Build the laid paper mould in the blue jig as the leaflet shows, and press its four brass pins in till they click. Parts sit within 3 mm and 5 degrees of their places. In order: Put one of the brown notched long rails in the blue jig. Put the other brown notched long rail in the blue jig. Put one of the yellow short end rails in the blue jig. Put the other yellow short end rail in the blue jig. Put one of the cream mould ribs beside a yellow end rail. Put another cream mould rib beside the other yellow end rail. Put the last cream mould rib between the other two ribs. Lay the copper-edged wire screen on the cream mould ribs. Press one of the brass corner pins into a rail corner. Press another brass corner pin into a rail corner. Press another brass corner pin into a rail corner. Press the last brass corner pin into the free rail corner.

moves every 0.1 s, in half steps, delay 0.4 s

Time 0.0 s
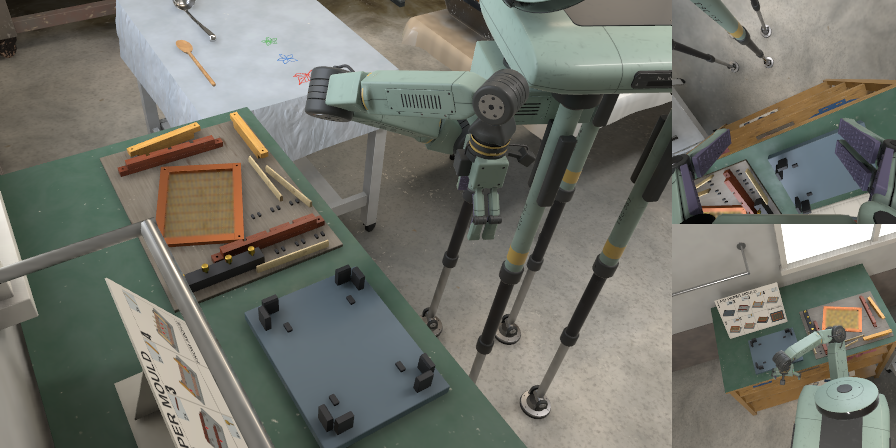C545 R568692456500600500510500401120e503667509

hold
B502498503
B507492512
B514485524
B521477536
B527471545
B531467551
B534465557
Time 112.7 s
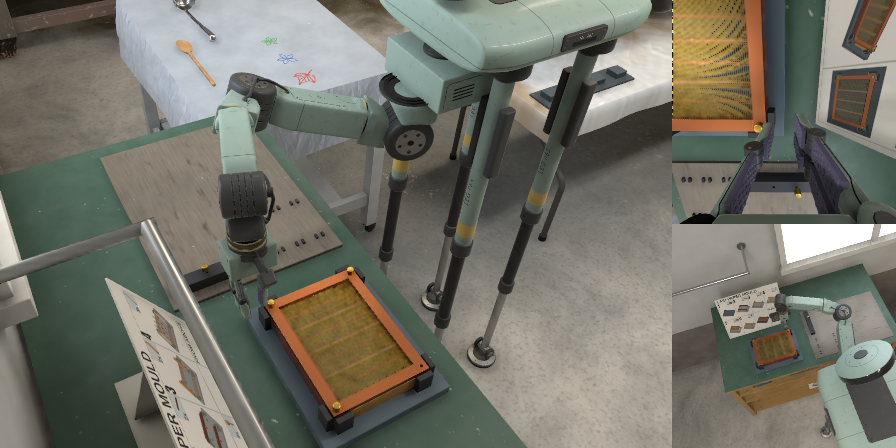C545 R471718423501600498414500449025e462675516

R452516558
R470520536
R488518515
R497512503
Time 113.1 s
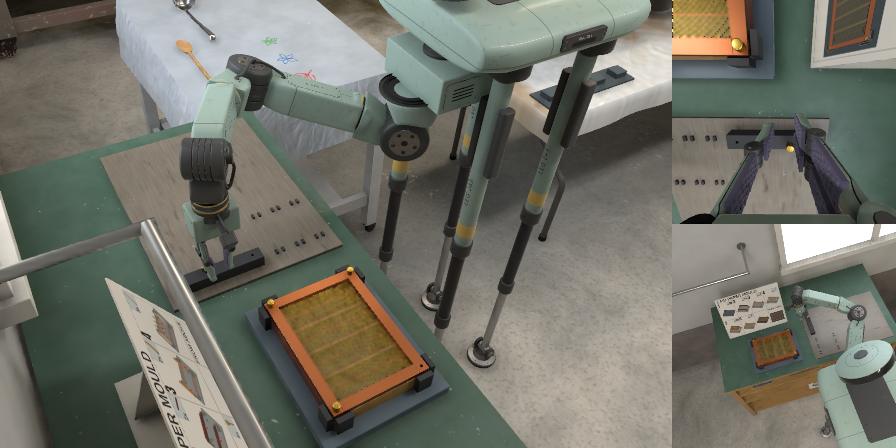C545 R453719445500600499414500449025e459677535

R500508500
hold
hold
hold
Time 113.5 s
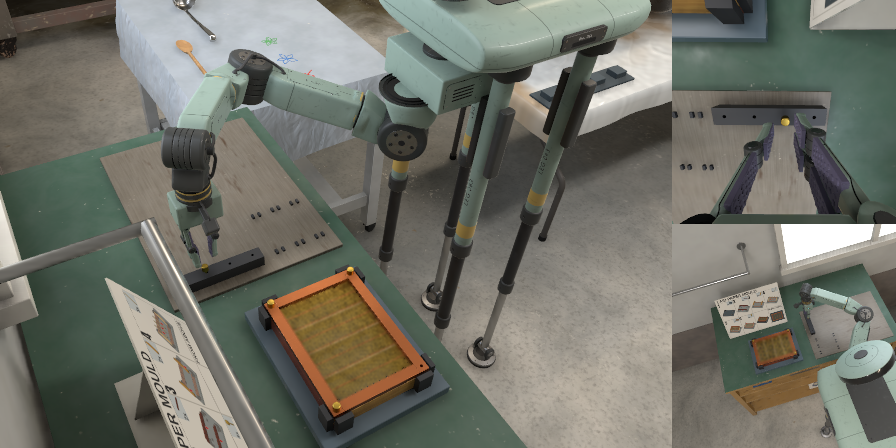C545 R443722456500600500414500449025e458680543

R500512500
R500522498
R500528498
R500528500
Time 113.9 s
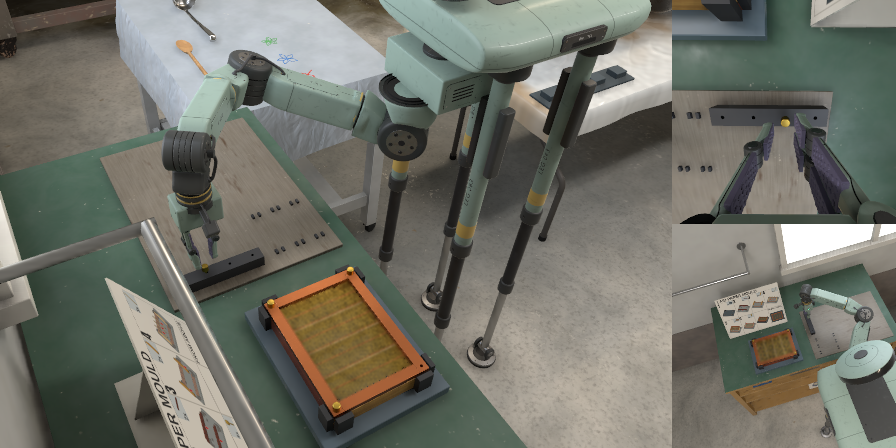C545 R443723456500600500414500449025e458680543

R500522502
R500516500
R500510500
R500506500500500500475
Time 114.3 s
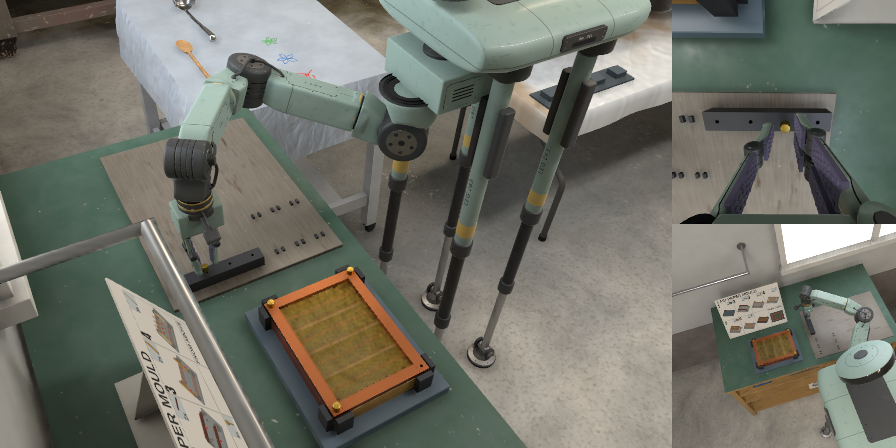C545 R444727455500600500414500449025e458682543

hold
hold
hold
hold
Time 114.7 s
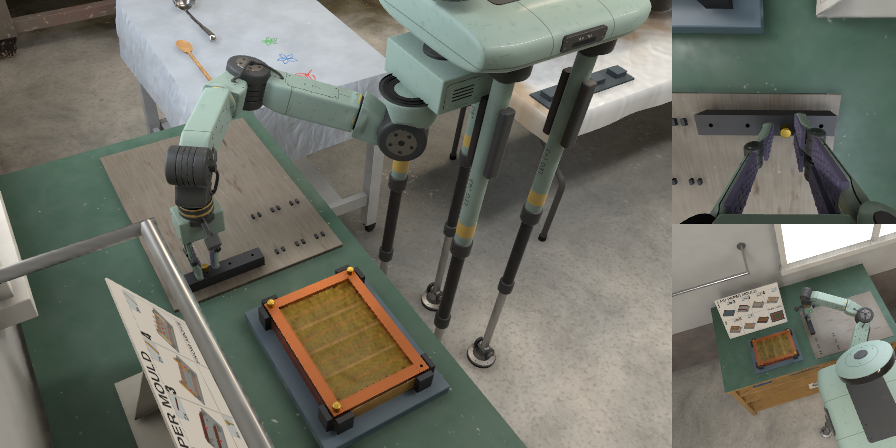C545 R443731456500600500414500449025e457684544

hold
R500498500
R500482500
R500464500
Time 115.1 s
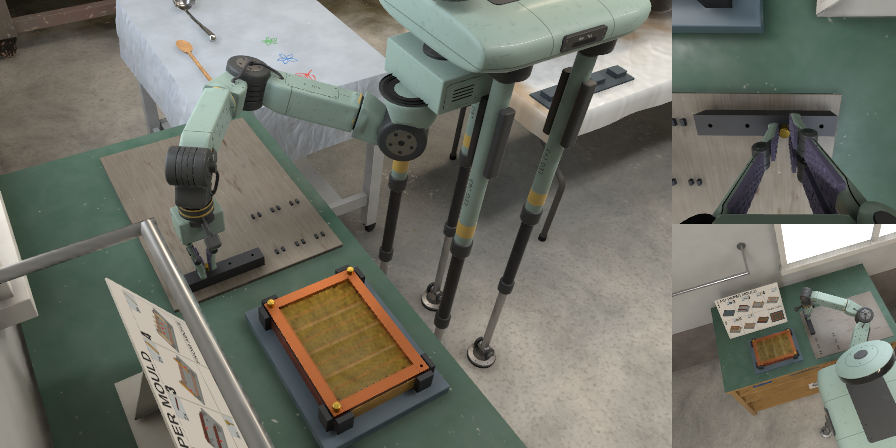C545 R443731456500600500414500449012e457684544

R500440500
R500424498
R508422494
R521432489
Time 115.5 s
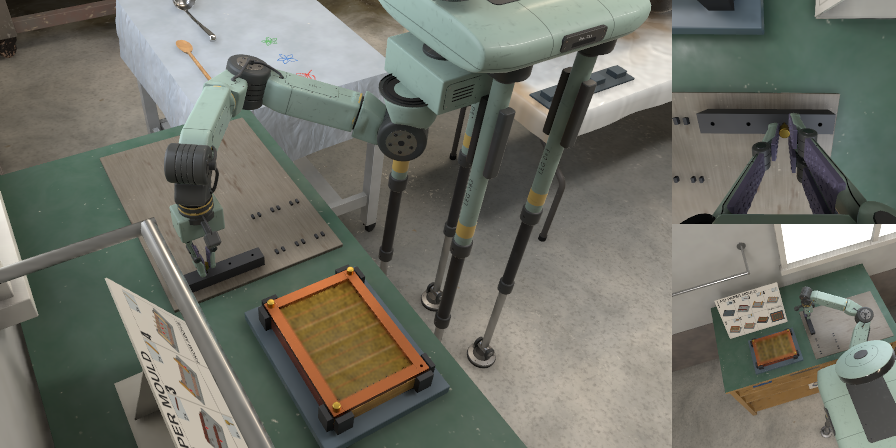C545 R443729456500600500414500449011e457683544

R546456474
R570478460
R594494446
R606498438
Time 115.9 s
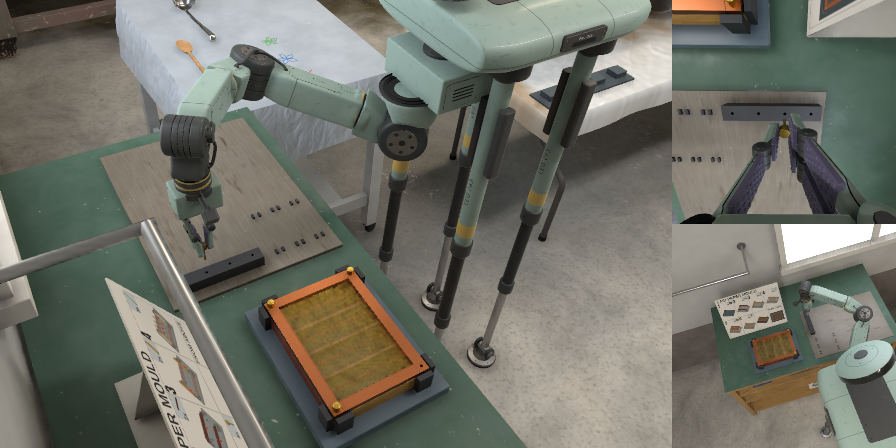C545 R445714455500600500414500450011e459676542

R611500437
R613500436
R616500435
R613500436
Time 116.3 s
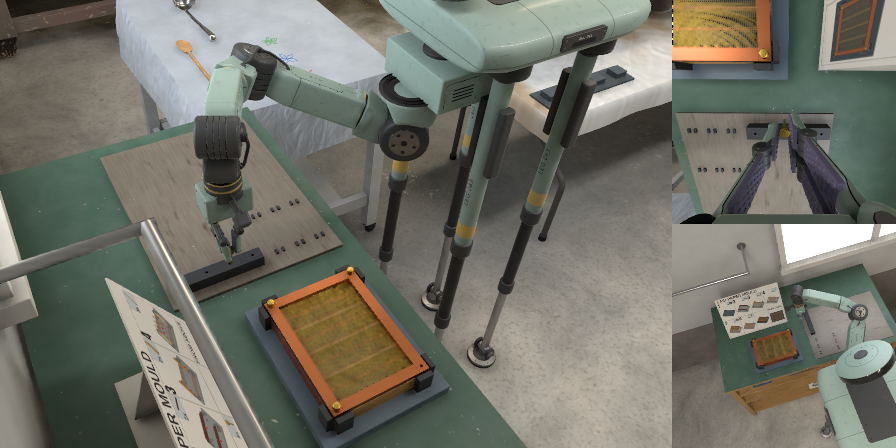C545 R461709446500600500414500449011e461671534

R615500436
R613500436
R611500435
R614500434e540514401
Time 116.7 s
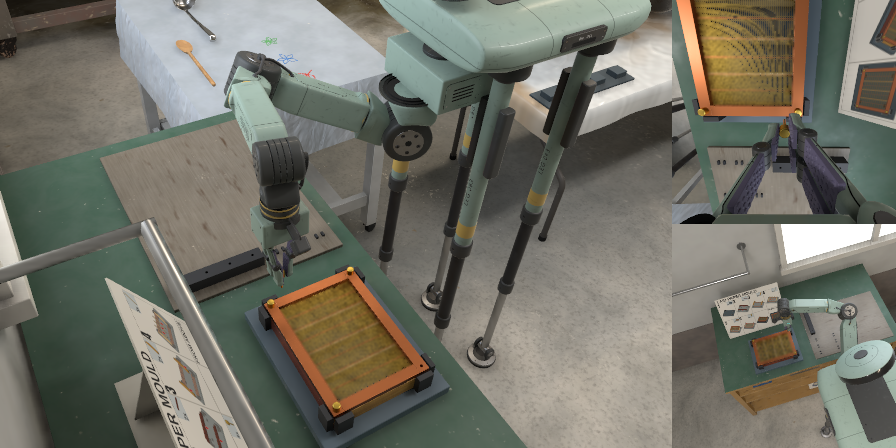C545 R486709432500600500414500449011e464667520

R613500436e544524400
R613502436
R608502439
R601504443
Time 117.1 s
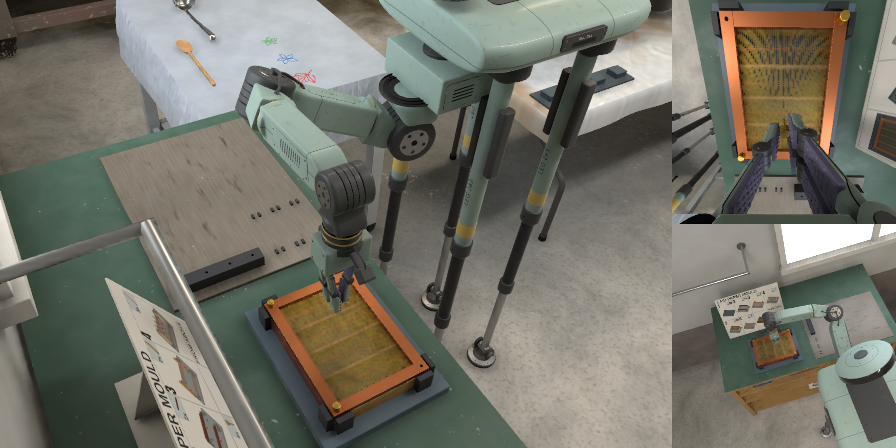C545 R511709418500600501414500450011e472664501

R580510454
R551514470
R525514484
R510514494
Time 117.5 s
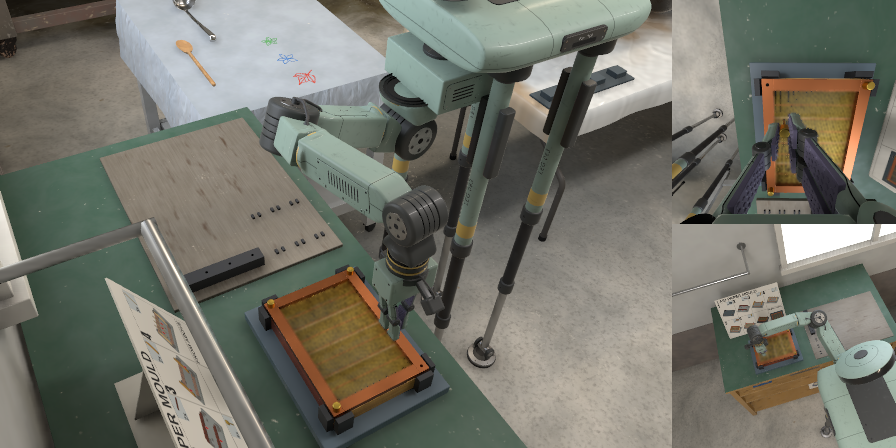C545 R535709405500600501414500449011e484666481

R500510498
R498506500
hold
hold
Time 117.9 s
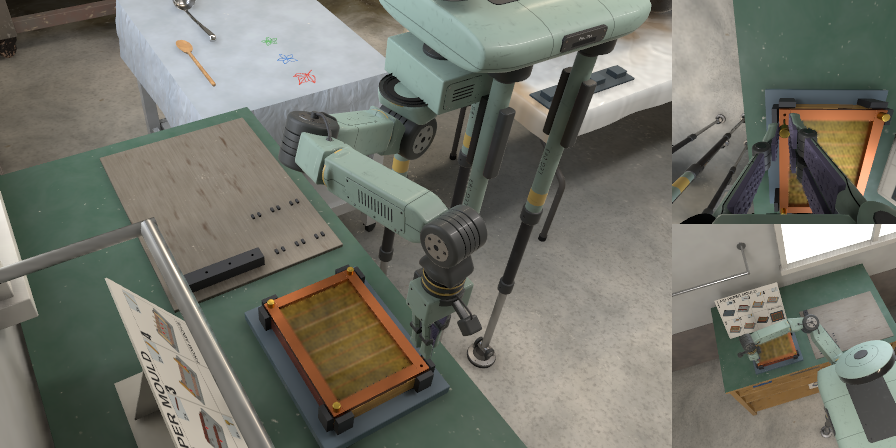C545 R545712400500600500414500449011e493667472

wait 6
R500508500502500500500
R500516500501500502500
R498518500
R498514500
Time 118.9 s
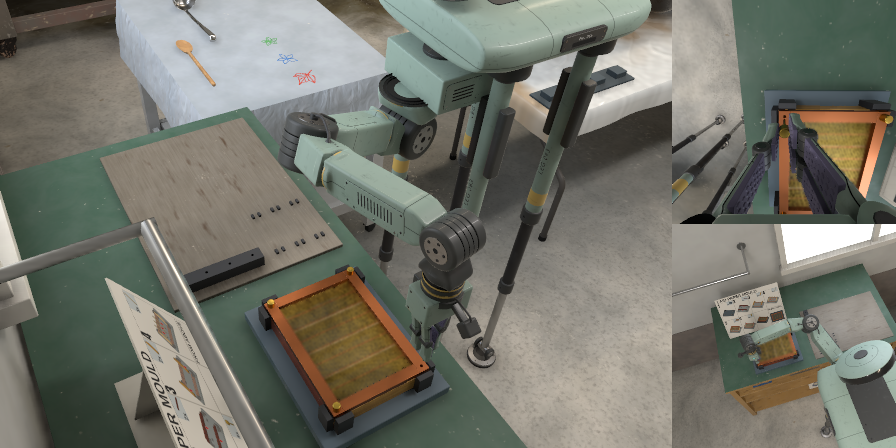C545 R545713399500600500414500449011e493668472

R500512500
R500514500
R500518502
R500522502
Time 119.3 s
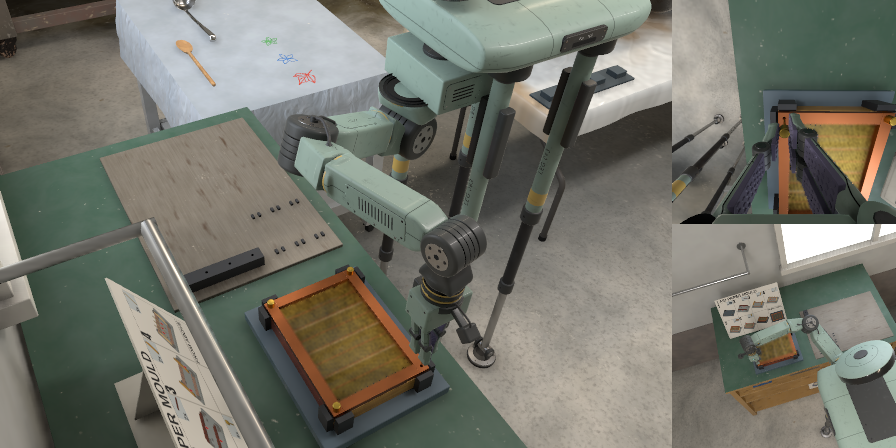C545 R545716399499600501414499449011e493669471

R500524500
R500524500
R500526500
R500526500
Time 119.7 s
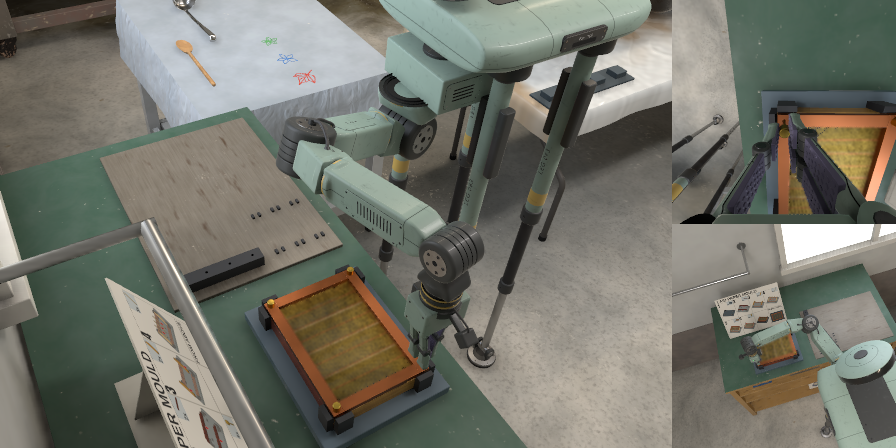C545 R545720399499600501414499450011e492670471

R500528500
R500526500
R500520500
hold
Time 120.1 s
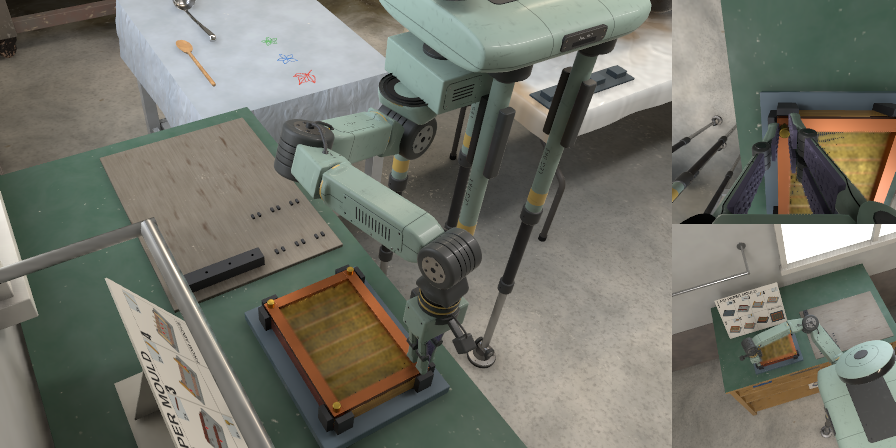C545 R545723400499600500414499449011e491672471

R500506500
R500500500
R500498500
hold
hold
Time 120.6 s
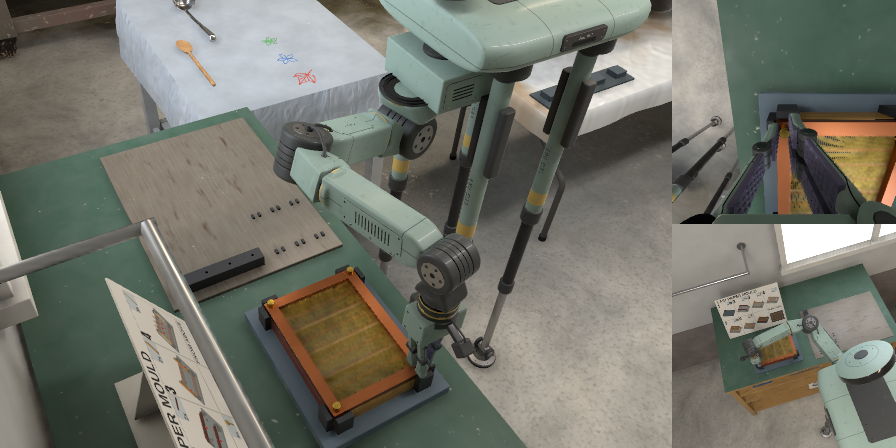C545 R545726399499600500414499450011e491673471

R500498500500500500514
hold
hold
hold
hold
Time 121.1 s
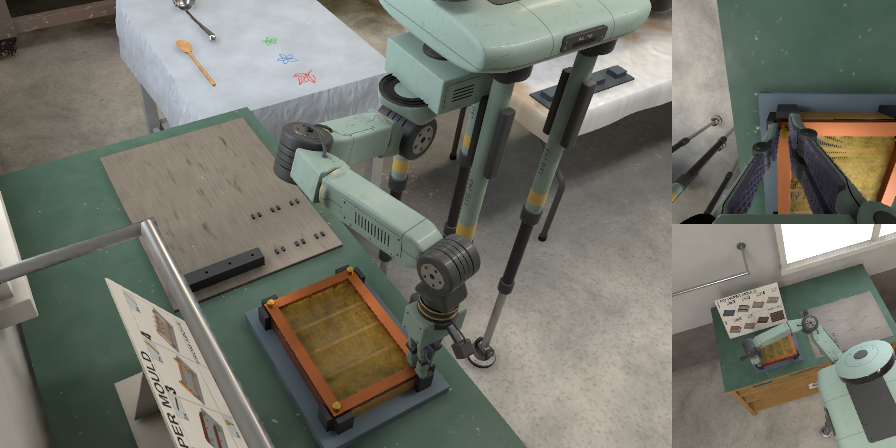C545 R545726399499600501414500449011e491673471

hold
R500496500
R500486500
R500472500
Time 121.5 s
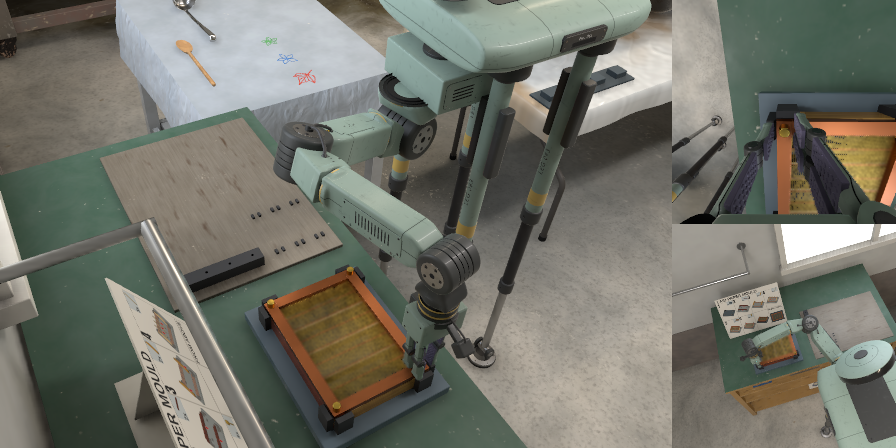C545 R545726399499600501414500450025e491673471

R500460500
R500446500502500500515
R500436500
R500428500500500500500
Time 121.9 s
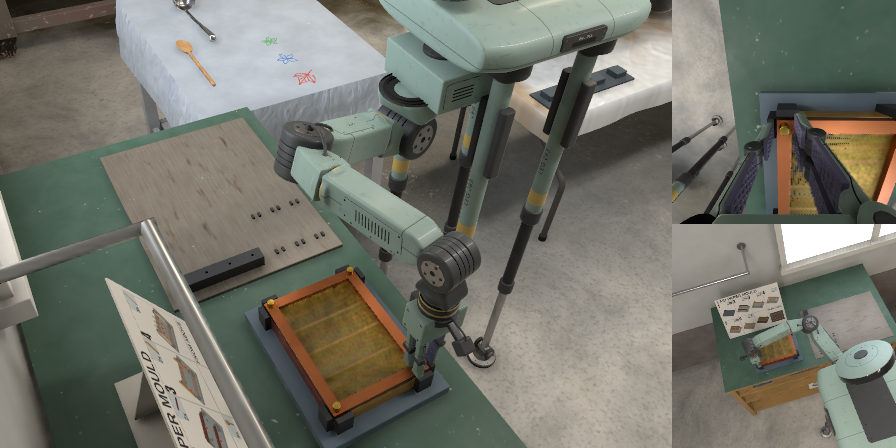C545 R545724399499600501414500450025e491673471

R500426500
R500422500
R500428500
R500432500498500500500
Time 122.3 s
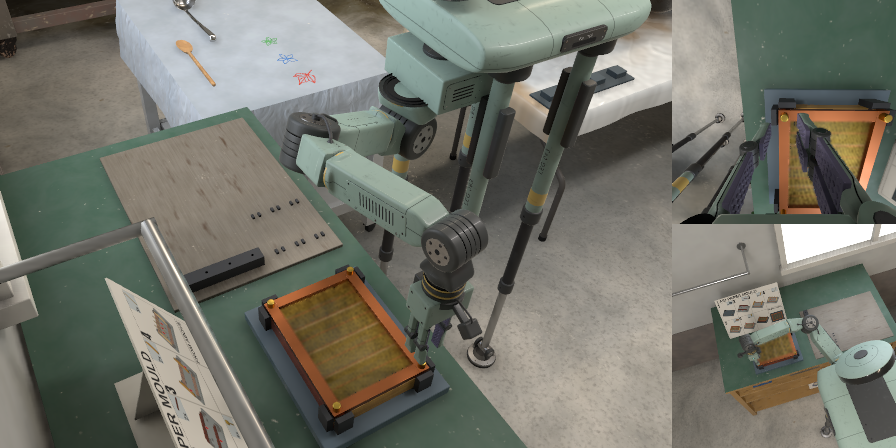C545 R545711399499600501414500449036e494668471

R500442500
R500454500
R500470498
R500484500
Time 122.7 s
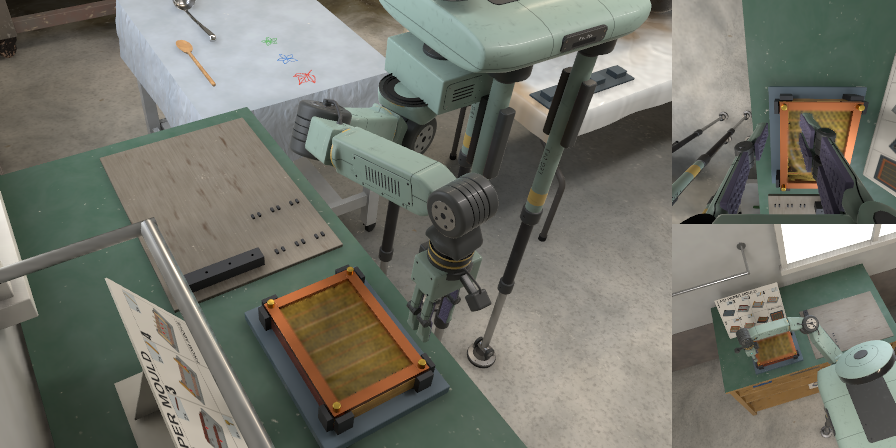C545 R545695399499600501414500450040e498661472

R500494500
hold
hold
R500500500
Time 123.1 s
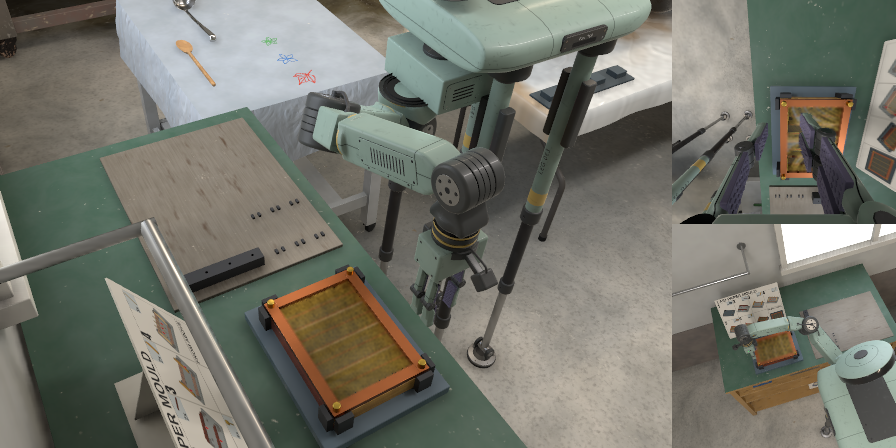C545 R545686399500600500414500450040e502657472

hold
hold
hold
hold
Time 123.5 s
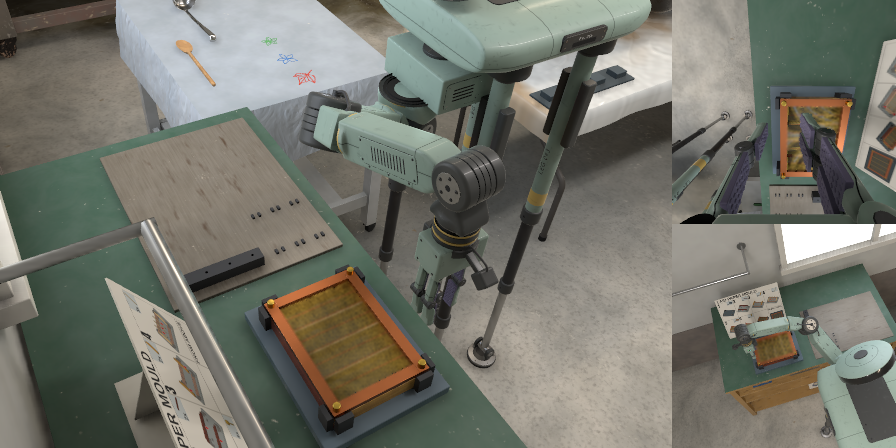C545 R545686399500600500414500450040e502657472

hold
hold
hold
hold
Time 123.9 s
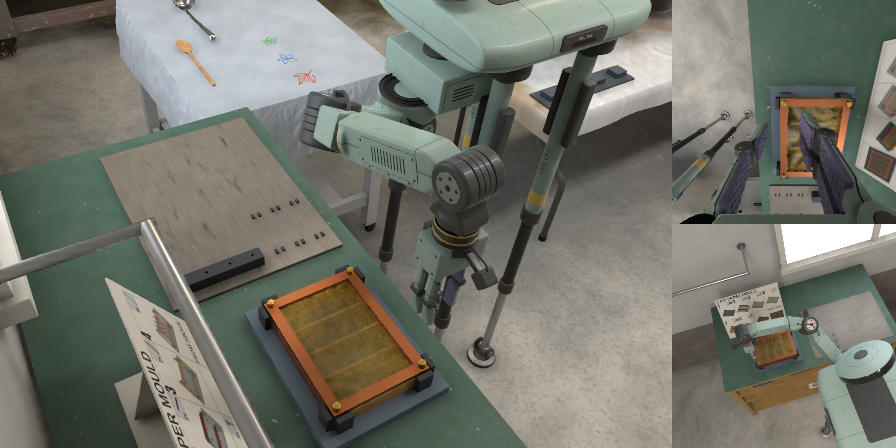C545 R545686399500600500414500450040e502657472

done
